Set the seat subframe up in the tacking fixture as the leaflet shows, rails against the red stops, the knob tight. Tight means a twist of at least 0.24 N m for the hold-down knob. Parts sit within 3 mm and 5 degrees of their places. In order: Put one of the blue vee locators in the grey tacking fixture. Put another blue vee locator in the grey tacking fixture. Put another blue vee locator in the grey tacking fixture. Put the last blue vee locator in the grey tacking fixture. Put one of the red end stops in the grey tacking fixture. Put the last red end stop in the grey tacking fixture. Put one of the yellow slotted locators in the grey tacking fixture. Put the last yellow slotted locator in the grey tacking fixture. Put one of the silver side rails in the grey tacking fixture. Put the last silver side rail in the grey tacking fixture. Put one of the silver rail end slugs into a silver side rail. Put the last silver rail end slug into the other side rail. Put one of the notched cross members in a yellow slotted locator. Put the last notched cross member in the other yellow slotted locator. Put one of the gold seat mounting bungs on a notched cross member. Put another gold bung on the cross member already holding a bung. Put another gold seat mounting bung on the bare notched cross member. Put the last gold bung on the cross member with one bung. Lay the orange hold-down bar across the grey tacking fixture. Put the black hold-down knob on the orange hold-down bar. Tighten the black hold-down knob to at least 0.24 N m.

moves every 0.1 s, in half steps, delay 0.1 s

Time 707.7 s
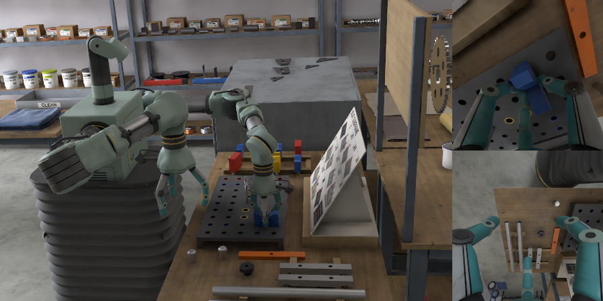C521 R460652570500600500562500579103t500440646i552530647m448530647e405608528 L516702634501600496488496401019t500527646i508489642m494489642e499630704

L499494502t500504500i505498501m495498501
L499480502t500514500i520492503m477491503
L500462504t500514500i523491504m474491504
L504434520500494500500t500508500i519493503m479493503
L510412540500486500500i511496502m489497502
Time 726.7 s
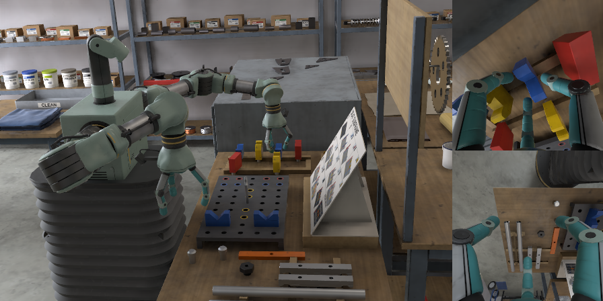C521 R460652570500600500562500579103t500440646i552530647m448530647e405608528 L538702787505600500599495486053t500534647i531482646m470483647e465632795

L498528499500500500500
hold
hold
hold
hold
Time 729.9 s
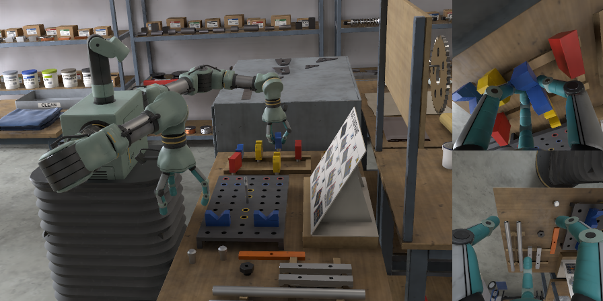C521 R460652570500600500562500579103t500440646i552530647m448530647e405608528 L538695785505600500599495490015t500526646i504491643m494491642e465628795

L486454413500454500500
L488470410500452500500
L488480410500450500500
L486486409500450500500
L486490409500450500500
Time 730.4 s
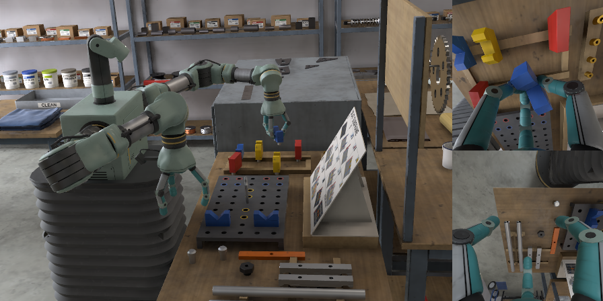C521 R460652570500600500562500579103t500440646i552530647m448530647e405608528 L536683767505600501597495523015t500526646i504491643m494491642e467623793

L486492409500450500500
L486494409500450500500
L486498409500450500500
L486502409500452500500
L486506409500452500500
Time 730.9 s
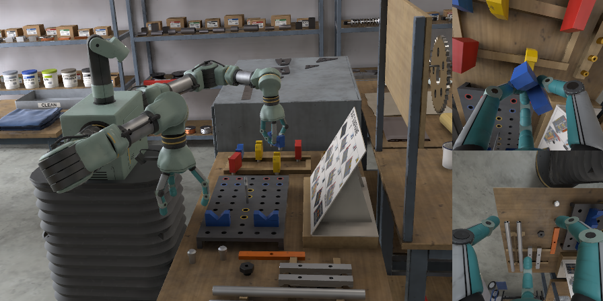C521 R460652570500600500562500579103t500440646i552530647m448530647e405608528 L533682749504600503583495555015t500526646i504491643m494491642e473623788

L486510409500452500500
L485512411500450500500
L487514412500450500500
L487518412500450500500
L488522410500450500500
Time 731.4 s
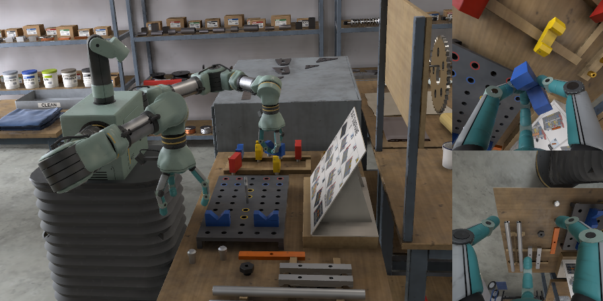C521 R460652570500600500562500579103t500440646i552530647m448530647e405608528 L531684733503600505563495577015t500526646i504491643m494491642e481626780

L485526411500450500500
L487526412500452500500
L486526418500454500500
L488528428498460499500
L490528442499468497500
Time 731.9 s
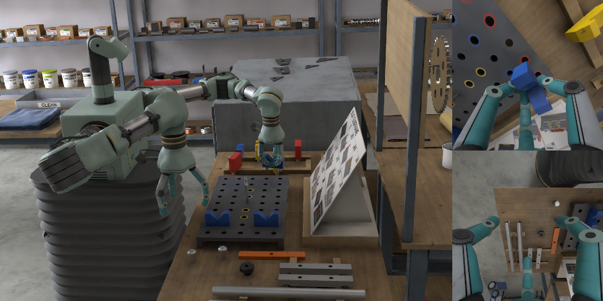C521 R460652570500600500562500579103t500440646i552530647m448530647e405608528 L528690713501600505530495595015t500526646i504491643m494491642e489631768

L493526463499478497500
L494522480
L496514494
hold
hold
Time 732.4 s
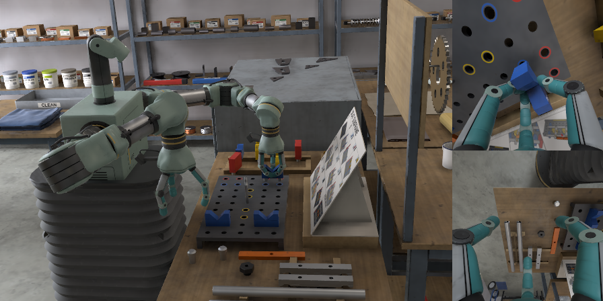C521 R460652570500600500562500579103t500440646i552530647m448530647e405608528 L527696705501600505515495599015t500526646i504491643m494491642e492636763

hold
hold
hold
L497496501502500501500
hold
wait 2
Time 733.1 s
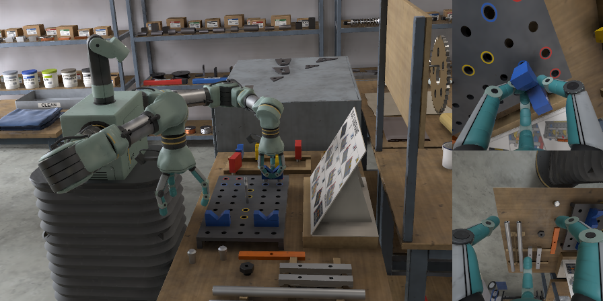C521 R460652570500600500562500579103t500440646i552530647m448530647e405608528 L527696705501600506515494599015t500526646i504491643m494491642e492636763

hold
hold
L499496502
L498498504
hold
hold
L499496502
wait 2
L497496501
L497500501498500499500
L496506498496502498500
L496510498
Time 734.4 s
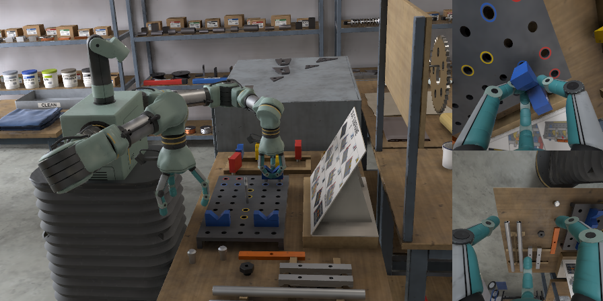C521 R460652570500600500562500579103t500440646i552530647m448530647e405608528 L527697705501600506515494599015t500526646i504491643m494491642e492636763

L496512498496502498500
L497510501
L497510501
L497510501
L497510501
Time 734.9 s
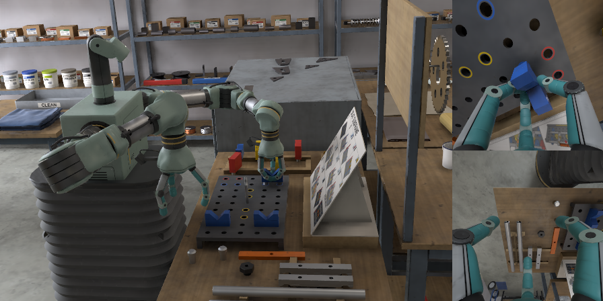C521 R460652570500600500562500579103t500440646i552530647m448530647e405608528 L527699704501600504516496599015t500526646i504491643m494491642e491639764

L499510502
L499508502
L499506502
L497506501
L497504501
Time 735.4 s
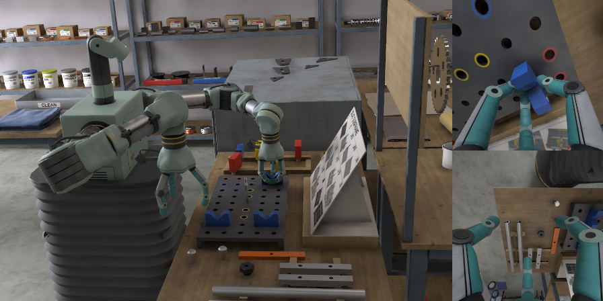C521 R460652570500600500562500579103t500440646i552530647m448530647e405608528 L527702704501600504516496599015t500526646i504491643m494491642e491640764

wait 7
Lt500481492i485513488m513511490
Lt500495499i496503498m503503498
Lt500501500i501500500m499500500
L497498501t500502500i502499500m498499500
L499498502t500503500i503499500m498499500
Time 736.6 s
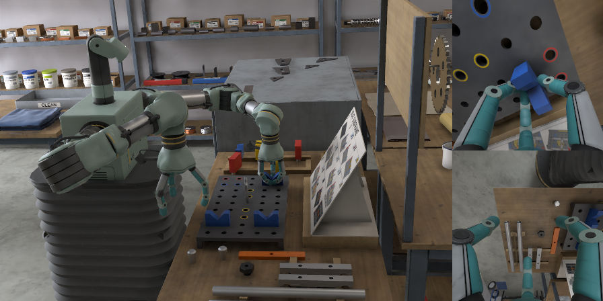C521 R460652570500600500562500579103t500440646i552530647m448530647e405608528 L527702704502600504516496599019t500528647i505490643m492490642e491641763

L499494502t500505500i507497501m494497501
L499482502t500514499i525490502m480491503
L498464504t500514500i527490503m476490504
L495432511500496500500t500508500m481493503
L494406522500490500500t500501500m489496501
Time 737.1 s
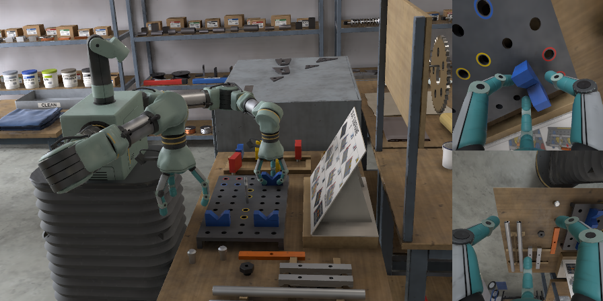C521 R460652570500600500562500579103t500440646i552530647m448530647e405608528 L527700705501600504516496599058t500543646i529481646m472482646e491639763

L486396542500478500500t500498500i504499500
L481404564500468500500
L476432582499458502500
L474462592499454502500
L472486595499452502500
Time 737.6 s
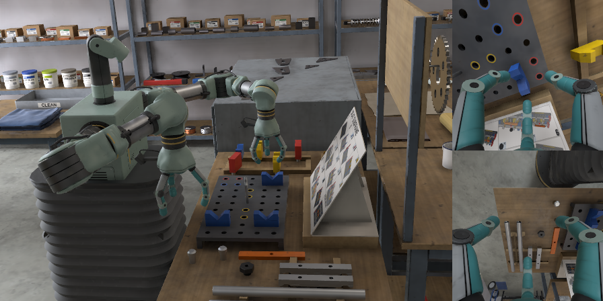C521 R460652570500600500562500579103t500440646i552530647m448530647e405608528 L524682715501600504497496600066t500541647i535479646m465479646e487629771

L471500597500452500500
L472504595502450501500
L472506595502450501500
L472506595502450501500
L472508595500450500500
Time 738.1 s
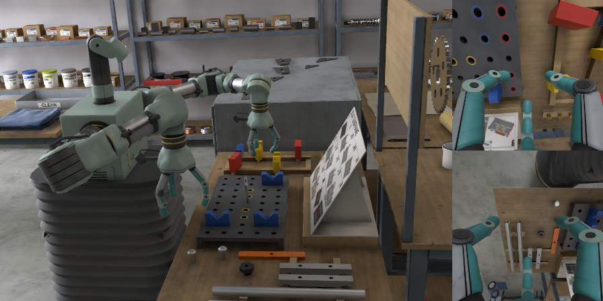C521 R460652570500600500562500579103t500440646i552530647m448530647e405608528 L519682734499600504464496593066t500541647i535479646m465479646e477631785

L470508596500450500500
L470506594499452502500
L470506594501452503500
L472506595501452503500
L472506595502450501500
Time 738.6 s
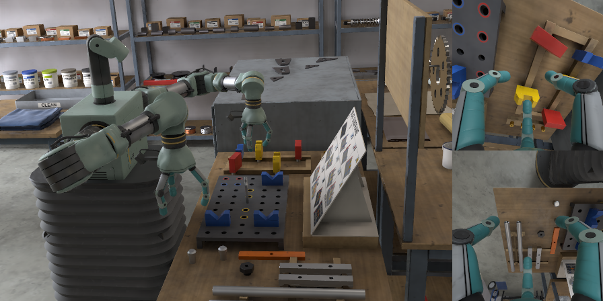C521 R460652570500600500562500579103t500440646i552530647m448530647e405608528 L513684753497600503434496575066t500541647i535479646m465479646e463633797

L472506595502450501500
L470508594500450500500
L472506595500452500500
L472506595500452500500
L472506595502452501500
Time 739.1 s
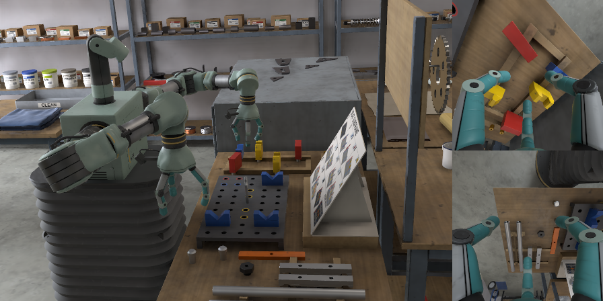C521 R460652570500600500562500579103t500440646i552530647m448530647e405608528 L508686773496600501413496548066t500541647i535479646m465479646e450633805

L471508593502452501500
L472512586502454501500
L477526571502462501500
L484540552500472500500
L488544530500484500500
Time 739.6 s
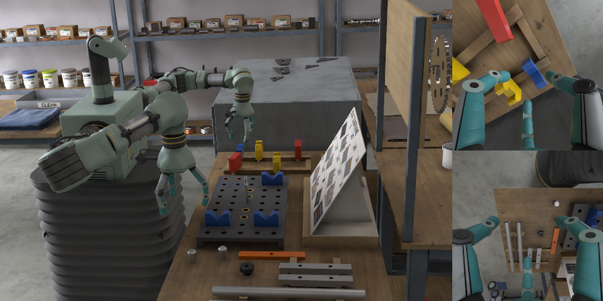C521 R460652570500600500562500579103t500440646i552530647m448530647e405608528 L503690790494600500402495519066t500541647i535479646m465479646e439633809

L493536514
hold
hold
L498500499
hold
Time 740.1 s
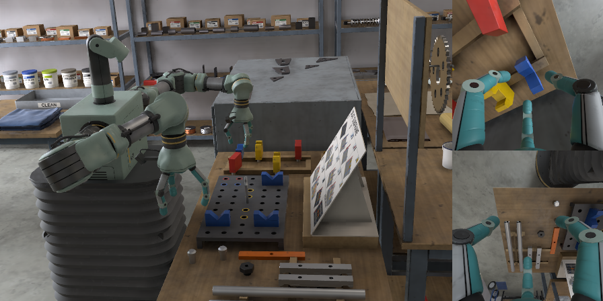C521 R460652570500600500562500579103t500440646i552530647m448530647e405608528 L502696793495600500401495514066t500541647i535479646m465479646e437634810

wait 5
L499496497
hold
hold
L499506497t500495500i496503500m503503500
L497518496503500499500
L496532498t500495500i496503500m504503500
L496540498t500496500i496502500m504502500
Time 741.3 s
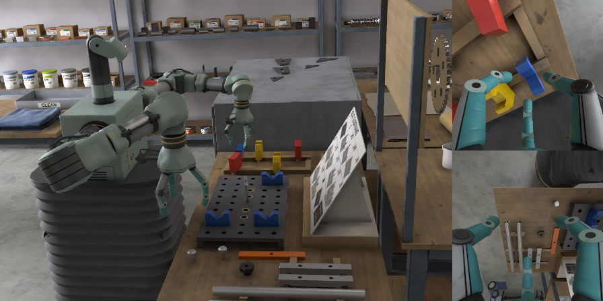C521 R460652570500600500562500579103t500440646i552530647m448530647e405608528 L503697792495600501401495514059t500537647i532481646m467481646e438634810

L498544499t500497500i497502500m504502500
L498544499t500493498i492505498m508504498
L498538499t500499500i499501500m501501500
L497526501
L497514501
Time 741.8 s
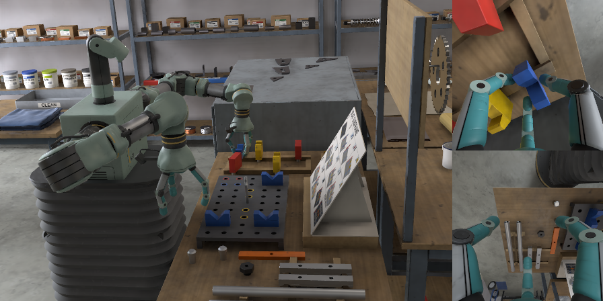C521 R460652570500600500562500579103t500440646i552530647m448530647e405608528 L503706792495600501401495514046t500531646i527485646m473484646e438636810

Lm499499501
hold
L498498499
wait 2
Lt500495500i496502500m504503500
hold
Lt500495500i496502500m505503500
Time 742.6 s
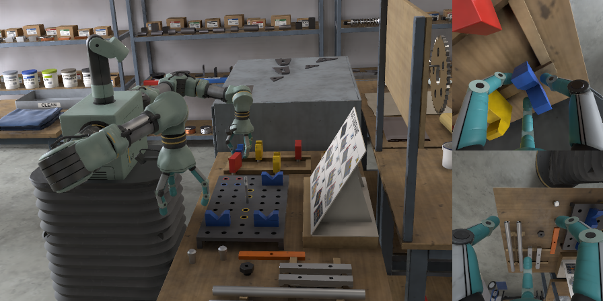C521 R460652570500600500562500579103t500440646i552530647m448530647e405608528 L503708792495600501401495514048t500532646i528484646m472484647e438636810

Lt500495500i496502500m505502500
Lt500495500i496502500m505502500
Lt500501500i496502500m505503500
Li496502500m505503500
Li496503500m505503500
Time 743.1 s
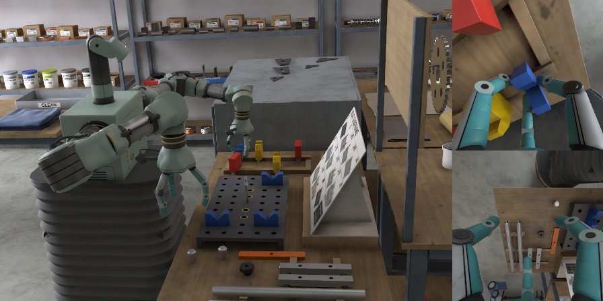C521 R460652570500600500562500579103t500440646i552530647m448530647e405608528 L503708792495600501401495514035t500526647i522487647m479487647e438636810

Li496503500m500501500
Li496503500
Li495503500
Li495503500
Lt500499499i499502499m502501499
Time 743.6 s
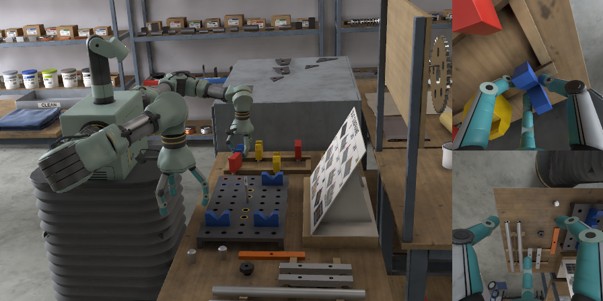C521 R460652570500600500562500579103t500440646i552530647m448530647e405608528 L503708792495600501401495514031t500529647i517489647m481489647e438636810

Lt500488496i488509493m515509493
Lt500478491i477515483m526515484
Lt500471486i471519476m530518478
L498490499t500471485i479518482m519517485
L498478499t500471486i478517481m520516483
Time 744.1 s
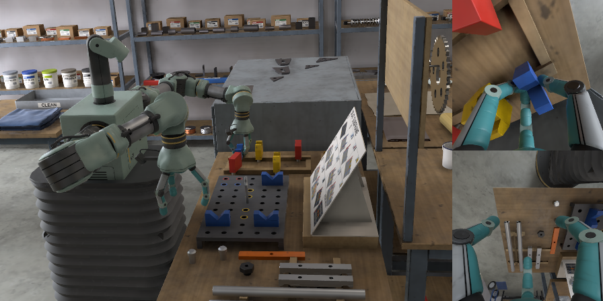C521 R460652570500600500562500579103t500440646i552530647m448530647e405608528 L503708792495600501401495514015t500527646i506492642m494492642e438636810

L497454496t500472486
L498428495500502500500
L497400483500508500500m520517482
L493382468500518500500
L490388447500528500500
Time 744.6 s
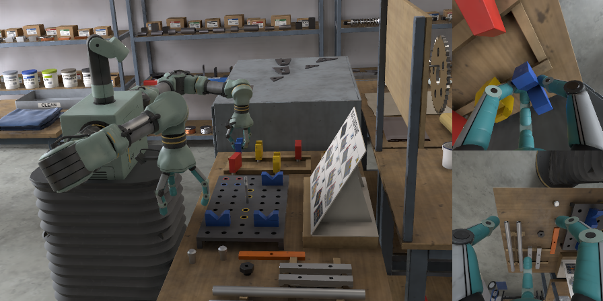C521 R460652570500600500562500579103t500440646i552530647m448530647e405608528 L502699792495600501401495515015t500526646i505491643m494491642e437635810

L488412428500538500500
Re502498501 L486446413500546500500e529488490
L484476408500550500500
L484494408499550502500
L484502408499550502500
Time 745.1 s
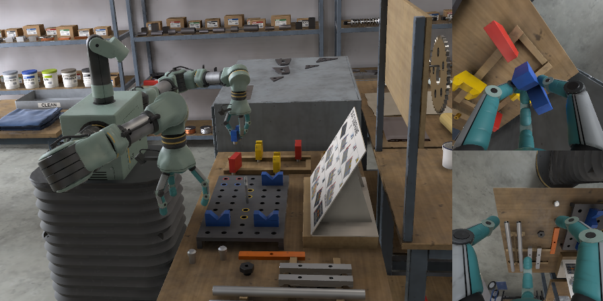C521 R460652570500600500562500579103t500440646i552530647m448530647e405608528 L500683778496600503408495540015t500526646i505491643m494491642e441632809

L484504408499550502500
L484504408500550500500
L484504408500550500500
L485504406500552500500
L485504406500552500500
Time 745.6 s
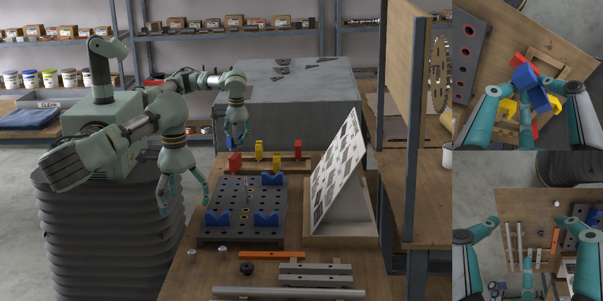C521 R460652570500600500562500579103t500440646i552530647m448530647e405608528 L498685760496600504428494569015t500526646i505491643m494491642e449633805

L484504408500550500500
L484504408500550500500
L484504408499550502500e567498457
L484504408499550502500
L484504408497550501500
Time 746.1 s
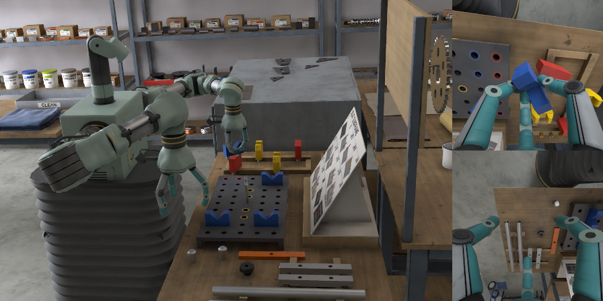C521 R460652570500600500562500579103t500440646i552530647m448530647e405608528 L495686741498600506457494590015t500526646i505491643m494491642e461634798

L484504408498550499500
L484506408498552499500
L483506410500550500500
L484506413500550500500
L486516422500542500500
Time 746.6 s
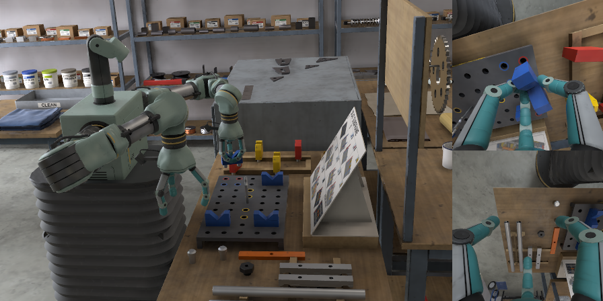C521 R460652570500600500562500579103t500440646i552530647m448530647e405608528 L492688722500600506491494599015t500526646i505491643m494491642e475634787

L487532439500534500500
L490542460500524500500
L492540479
L497528492
hold
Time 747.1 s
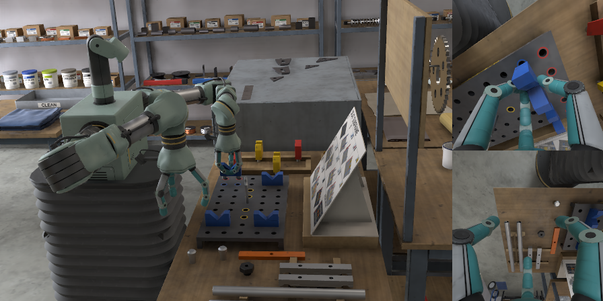C521 R460652570500600500562500579103t500440646i552530647m448530647e405608528 L490694710501600506514494599015t500526646i505491643m494491642e483638777

hold
hold
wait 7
L498498504
hold
hold
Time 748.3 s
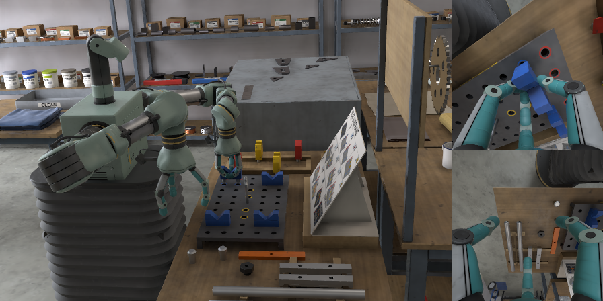C521 R460652570500600500562500579103t500440646i552530647m448530647e405608528 L490696710501600506515494599015t500526646i505491643m494491642e483639777

L497496501
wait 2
L498498499
L496502498498500499500
L495508497496500498500
L492510498
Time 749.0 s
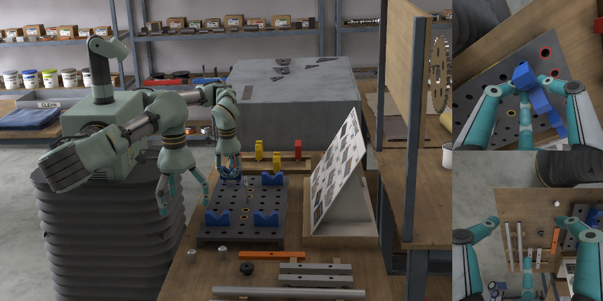C521 R460652570500600500562500579103t500440646i552530647m448530647e405608528 L490697710501600505515495599015t500526646i505491643m494491642e483639777

L494512499
L496510500
L497510501
L497510501
L497510501
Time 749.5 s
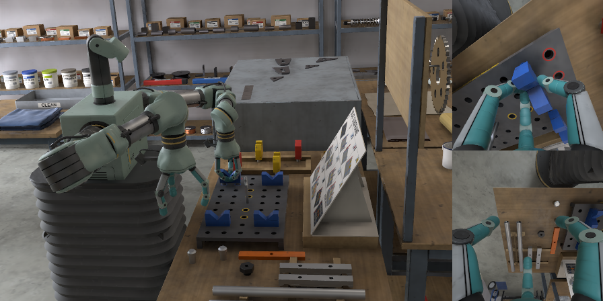C521 R460652570500600500562500579103t500440646i552530647m448530647e405608528 L489700710502600504515496599015t500526646i505491643m494491642e482642777

L497510501
L499508502
L499506502
L497504501
L497502501
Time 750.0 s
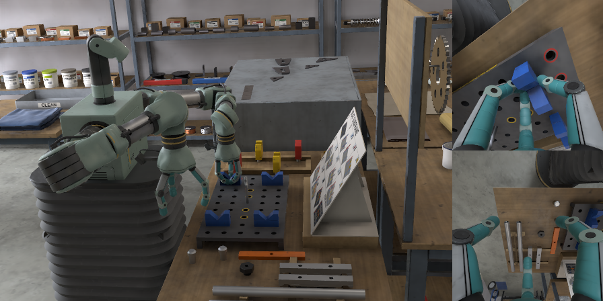C521 R460652570500600500562500579103t500440646i552530647m448530647e405608528 L490702710502600504515496599015t500526646i505491643m494491642e482643777

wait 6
Lt500480491i484513487m515512488
Lt500494498i495504497m505504497
Lt500501500i501500500m499500500
Lt500502500i502499500m498499500
L499498502t500503500i503499500m497499500
L499494502t500504500i505498500m496498500
L499482502t500513500i523490502m479491503
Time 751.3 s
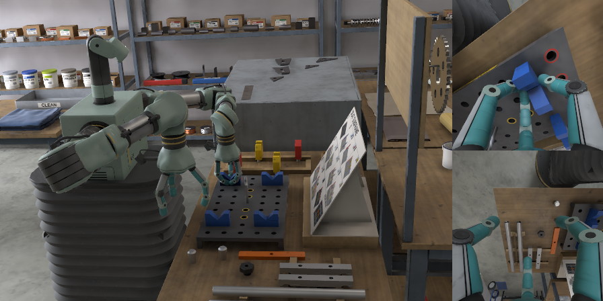C521 R460652570500600500562500579103t500440646i552530647m448530647e405608528 L489702710502600504515495599021t500530646i507490643m492490642e482643777

L498464504498502499500t500515500i527489503m475490504
L498432508498508499500t500509500i521492503m479492503
L499408515500516500500t500501500
L502410528500528500500
L502430538500538500500t500498500i502500500m498499500
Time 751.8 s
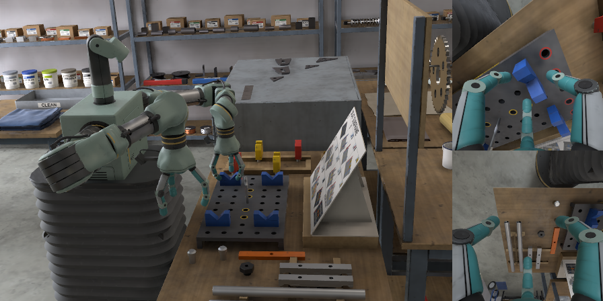C521 R460652570500600500562500579103t500440646i552530647m448530647e405608528 L490694711502600504518496598065t500543646i534479646m467480646e482638778

L502460547500546500500m498500500
L503482550500548500500
L503496550500550500500
L503502550500550500500
L501502549500550500500
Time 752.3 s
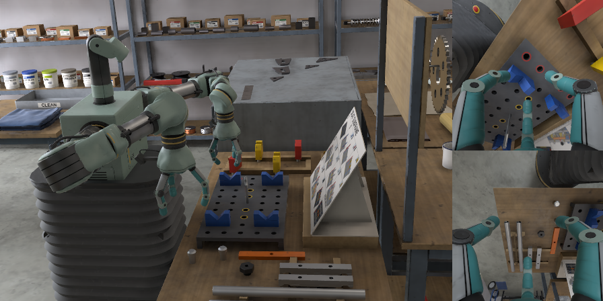C521 R460652570500600500562500579103t500440646i552530647m448530647e405608528 L490685718503600503543496590066t500541647i535479647m465480646e475631786

L503502550500550500500
L503502550502548501500
L503502550501548498500
L501502549501548498500
L501502549501550498500
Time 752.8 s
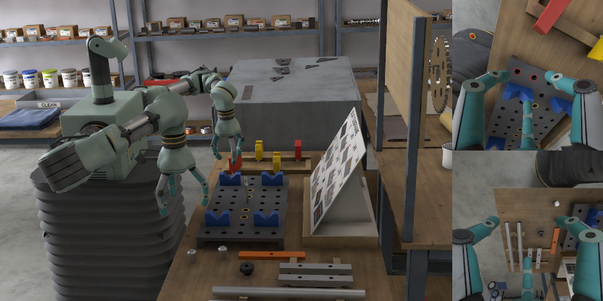C521 R460652570500600500562500579103t500440646i552530647m448530647e405608528 L491686729504600502574496568066t500541647i536479647m464480646e467630794

L503502550500550500500
L503502550502550501500
L503502550500550500500
L503502550500550500500
L503502550500550500500
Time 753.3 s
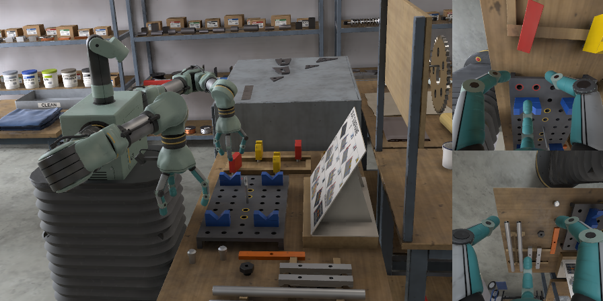C521 R460652570500600500562500579103t500440646i552530647m448530647e405608528 L492687739505600501592495538066t500541647i536479647m464480646e457629801

L501500549501550498500
L502500547501550498500
L501502549501550498500
L503502550500550500500
L503502550500550500500
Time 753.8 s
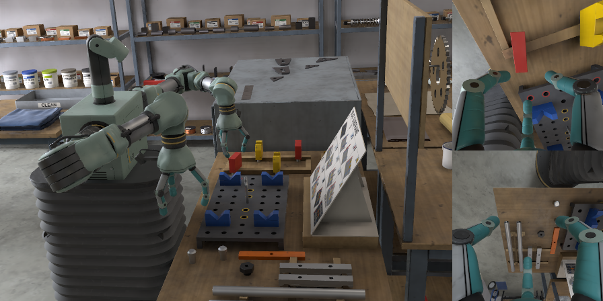C521 R460652570500600500562500579103t500440646i552530647m448530647e405608528 L493688749505600499600495504066t500541647i536479647m464480646e448630806

L504502548500548500500
L503502546500546500500
L502504538501540498500
L501508531501534498500
L499514521501522498500
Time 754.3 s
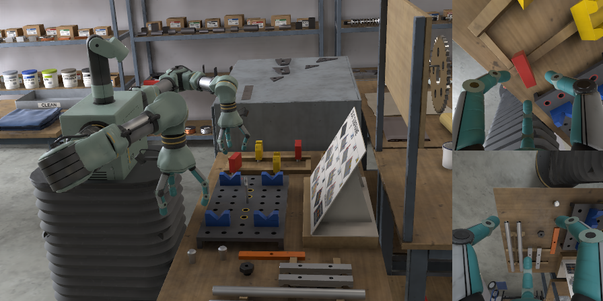C521 R460652570500600500562500579103t500440646i552530647m448530647e405608528 L494689758505600498596495472066t500541647i536479647m464480646e441630809

L498518513500512500500
hold
L499506502500502500500
hold
hold
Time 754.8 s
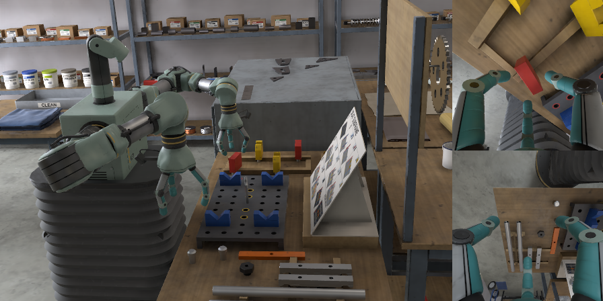C521 R460652570500600500562500579103t500440646i552530647m448530647e405608528 L494692761505600497592495462066t500541647i536479647m464480646e439631810

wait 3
L496510498t500495500i496502500m504502500
L495524497502500501500
L493538497t500495500i496503500
L495546497t500495500i496503500m504502500
L496542498t500499500i499501500m501500500
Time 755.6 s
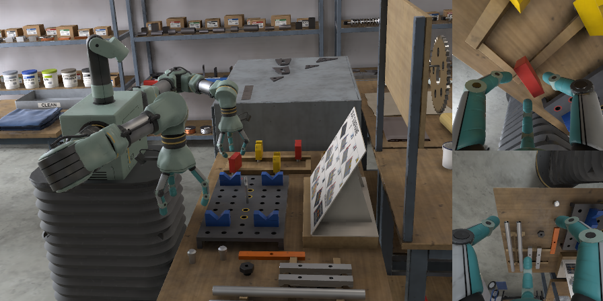C521 R460652570500600500562500579103t500440646i552530647m448530647e405608528 L494695761504600498592495462058t500537647i532481647m468481646e439632809

L497534501t500492498i490506497m510506498
L497520501t500499500i498501500m502501500
Lt500494499i492504498m507504498
Lt500502501i503498501m498499501
Li503498501
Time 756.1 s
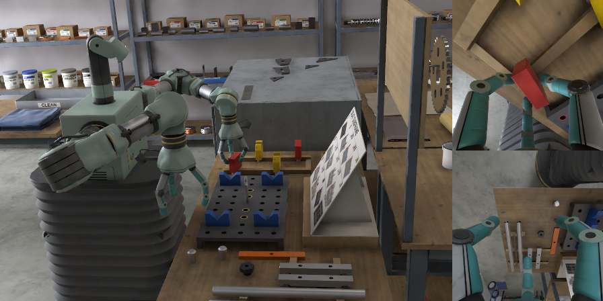C521 R460652570500600500562500579103t500440646i552530647m448530647e405608528 L493702761504600498592495462044t500531646i526485646m474485645e440633809

hold
hold
Lt500495500i496502500m504502500
Lt500495500m504502500
Lt500495500m504502500
